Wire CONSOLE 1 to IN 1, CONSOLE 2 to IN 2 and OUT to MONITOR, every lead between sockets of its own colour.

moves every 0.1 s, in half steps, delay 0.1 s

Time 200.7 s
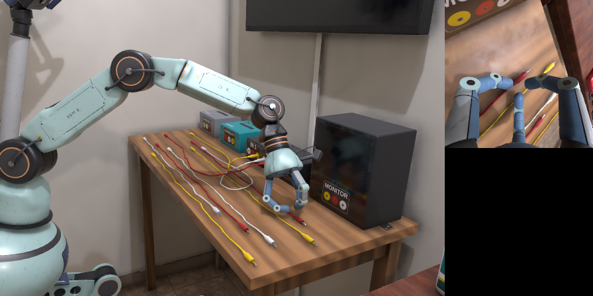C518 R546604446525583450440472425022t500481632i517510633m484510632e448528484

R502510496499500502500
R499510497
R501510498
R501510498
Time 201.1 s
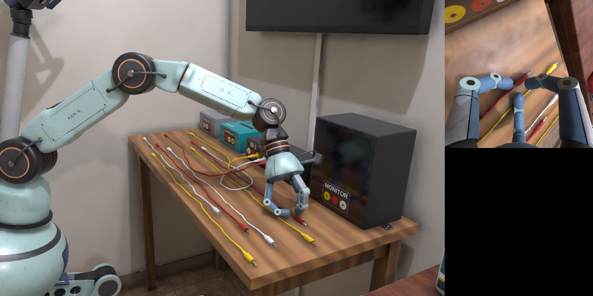C518 R546606445524583450440472425022t500481632i517510633m484510632e449529483

R500512500
R500512500
R500500500
hold
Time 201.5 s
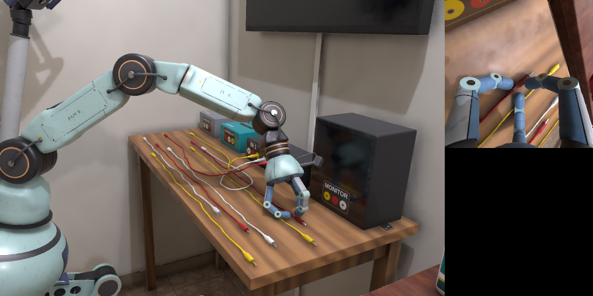C518 R547607445524583450440472425021t500481632i517510633m485510632e449530483

Rm498499501
hold
hold
Rm498499501
Rt500503500i497498500m501498501
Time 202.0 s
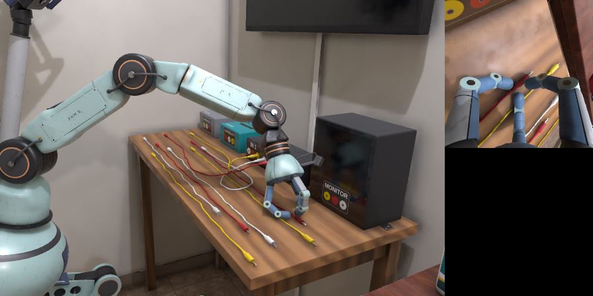C518 R547607445524583450440472425022t500481632i517510633m484510632e449530483

R500502500t500505500i496498500m503497500
R500504500i496498500m504497500
R501506498t500504500i496497500m504497500
R501506498t500504500i496497500m504497500
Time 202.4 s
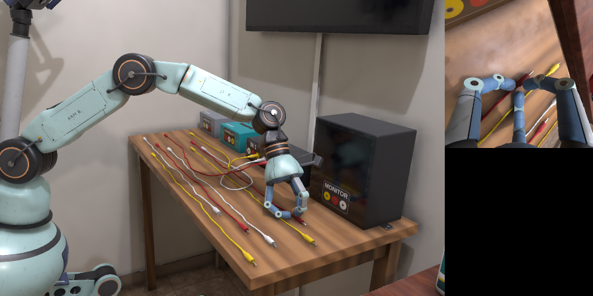C518 R546607445524583450440472425014t500485632i513508633m487508633e449530483

R501508498t500504500i496497500m504497500
R503508499t500504500i495498500m504497500
R504510497t500502500i499500500m504497500
R502512496t500499500m504496500
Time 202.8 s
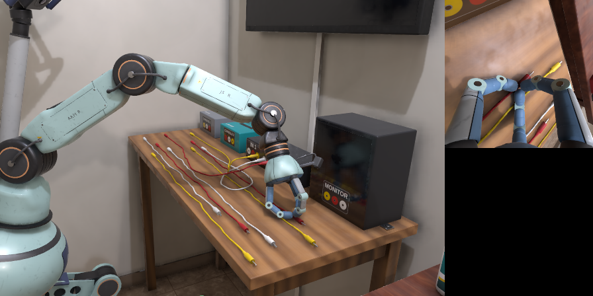C518 R546608445524583450440472425006t500489633i510506633m491507633e449530483

R501512498t500503498i496497498m503497497
Rt500504497i494496497m504496496
hold
Rm504496496
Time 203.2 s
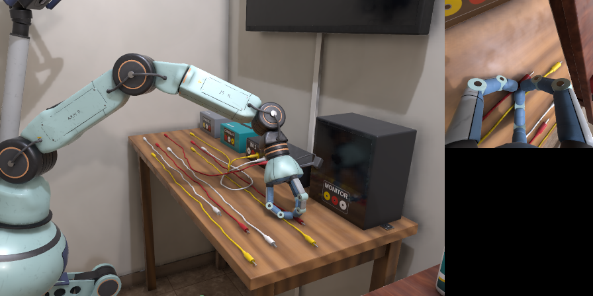C518 R546608445524583450440472425005t500489633i510506632m492506633e449530483

Rt500505497i494497497m505495495
Rt500505497i496498498
Ri496498498m506494495
R502496496t500506496i495498497m507493494
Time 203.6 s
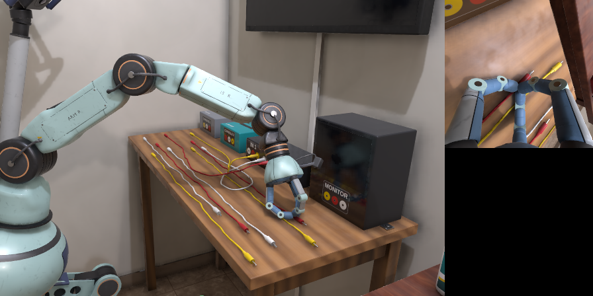C518 R546608445524583450440472425002t500490632i506503630m493507633e449530483

R501478498i495497497
R500448504t500507496i494497497m508493493
R496422512501498498500t500508495i493497496m509492492
R497428510501480498500i493496495m510492491
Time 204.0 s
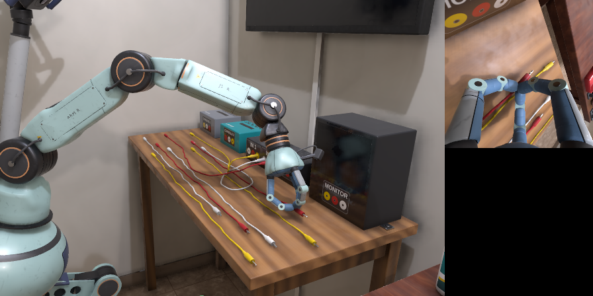C518 R546600446524583450440472425001t500490633i505503630m492507633e448528483

R503446504499458497500t500509494i492496494m511491490
R505470498499446497500i491495494m512491490
R507490495499444497500t500510493i491495493m512490489
R508500493501444498500t500511492i490494492m513490488
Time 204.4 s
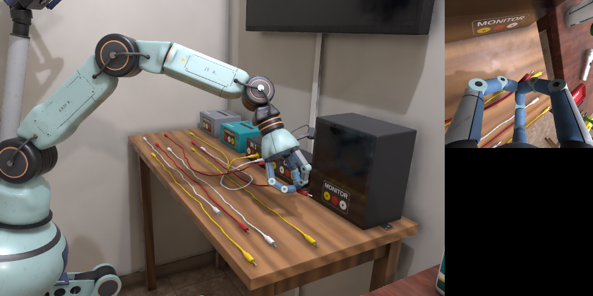C518 R547591447540582460466472410001t500490633i505503630m493507633e440519483

R508500493501444498500i489494492m514489487
R508498493499446497500t500512491i489494491
R508498493499444497500i488494491m515489486
R508500493499444497500t500513490i488493490m516488485
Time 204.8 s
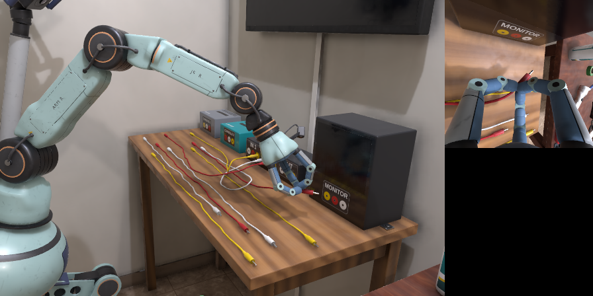C518 R549591446554582479504472404001t500490633i505502630m493507633e435514479

R508500493499444497500t500514490i487493489m516488484
R507502495499444497500m517488484
R510502494501444498500t500515489i486492488m517487483
R516510499502450496500i485492487m518486482
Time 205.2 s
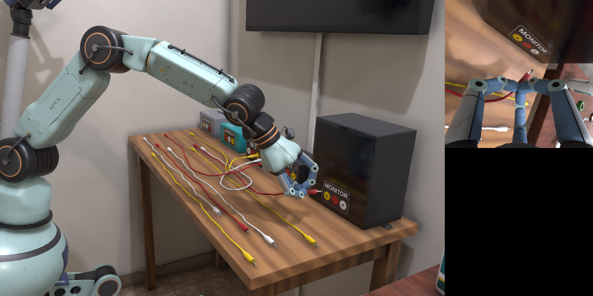C518 R551591445559581501542471414001t500491633i504503630m493507633e436515474

R521524504500458496500t500515488
R522536509499472497500t500514489i486492488m517487483
R524540510500488500500
R521534511
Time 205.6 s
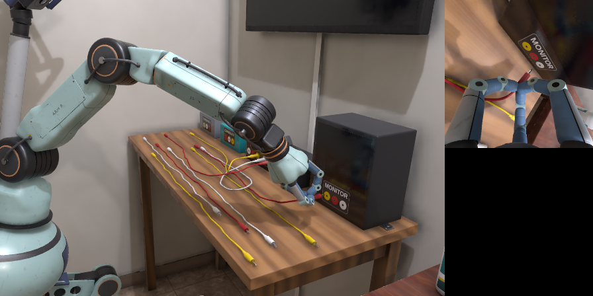C518 R555596447558580517562470428000t500491633i504503630m493507634e441521468

R518524509
R511514505
R507506504
hold
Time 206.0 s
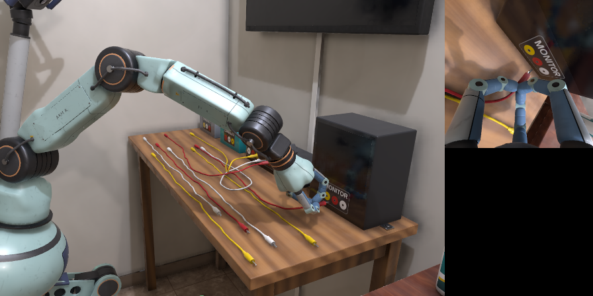C518 R559601448558580517562470428000t500491633i504503630m493507634e445526467

hold
hold
R500500500500498500500
R504500502501496498500
R507500504501496498500
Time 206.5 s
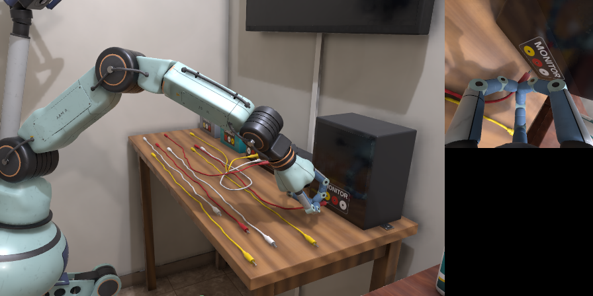C518 R559601448558579518563470428000t500491633i504503630m493507634e445526467

R510498503501496498500
R510498503502494496500
R510498503
R509498505501496498500
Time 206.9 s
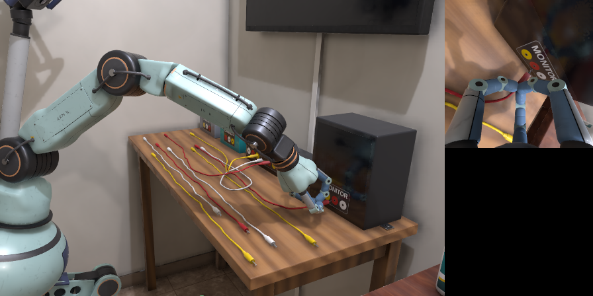C518 R561601449559578520565469430000t500491633i504503630m493507634e446528466

R508500506
R509500505
R509500505
R500500500t500515488i485491486m518486481
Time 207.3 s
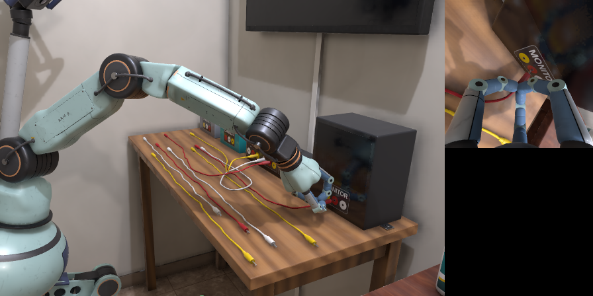C518 R563601450559578521566469431000t500491633i504503630m493507634e448529466

Rt500517486i483490484m520485478
hold
hold
hold
hold
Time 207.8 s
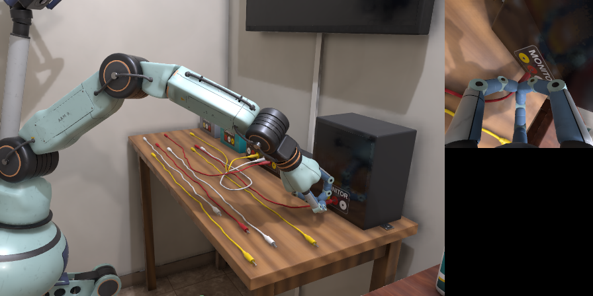C518 R563600450559578521565469431000t500491633i504503630m493508633e448529466

Rt500516487i484490485m519485480
R502500501t500514489i486492488m517486483
R505500503
R507500504
R509498505t500515489i485491487m518486482
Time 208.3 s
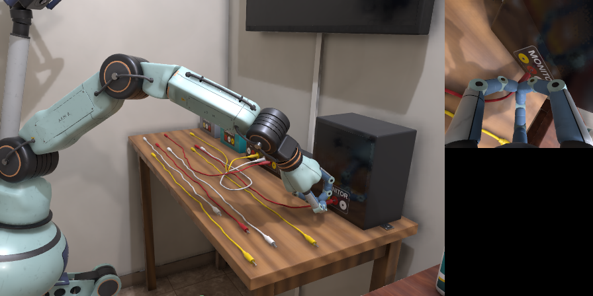C518 R563601450559578521565469431000t500491633i504503630m493507634e448530466

Rt500517487i483490484m520485479
R500500500t500519485i482489481m522484476
Rt500520484i480489480m523483474
Ri480488479
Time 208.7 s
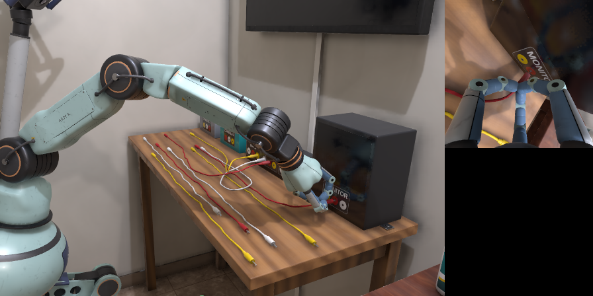C518 R564600450559578521565469431000t500491633i504503630m493508634e448530466

hold
Rt500520483m524483473
hold
Rt500519484i481488480m523483475
R501500503504500493500t500516487i484490485m520485480
R503500504505500485500i484490484m520485479
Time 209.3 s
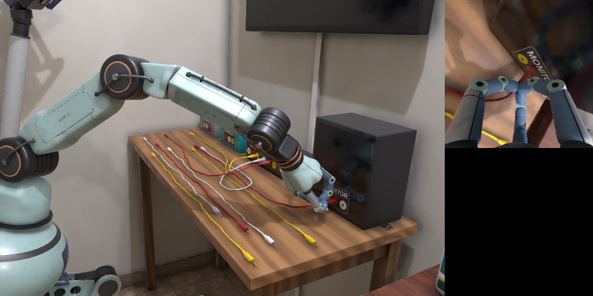C518 R564600450560577522565469431000t500491633i504503631m493508634e448530466

R507500504505500487500t500518485i482489482m522484476
R511500505t500520483i480488479m524483473
R513500506t500522481i478487475m526481469
R515500510
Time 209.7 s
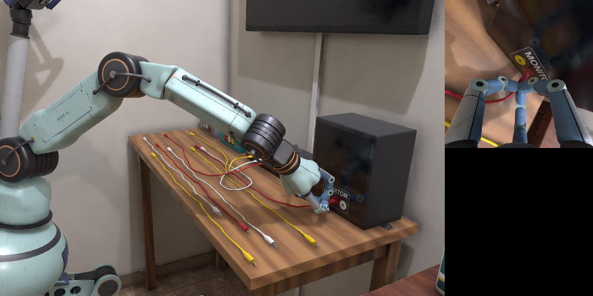C518 R564600451565572523563466430000t500491633i504503631m493508634e447529466

R517502511
R521502513
R522504513
R521504513
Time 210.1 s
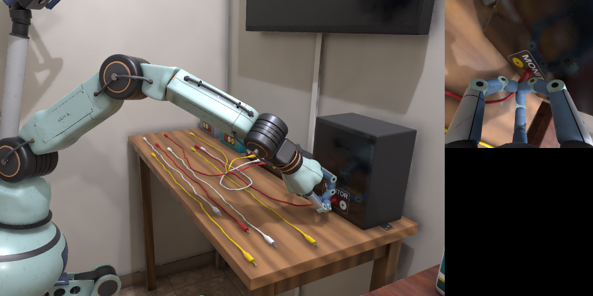C518 R566600451565573523563467430000t500491633i503503630m493508634e448530466

R502502501
hold
R502502501
Rm526480468
